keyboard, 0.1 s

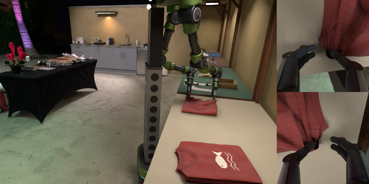R 698 596 1614, 3 99 11, 30 -11 95, 40, tips 0 -29 145, 12 28 147, -12 28 147. L 485 607 1688, -6 98 -20, -29 -21 -93, 40, tips 0 29 145, 12 -28 146, -12 -28 147. Base. Camera 1448, 0 32 95, 100 -1 0

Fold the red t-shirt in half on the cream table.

R> r3 w2 i1 x1 L> d1 r4 w4 i1
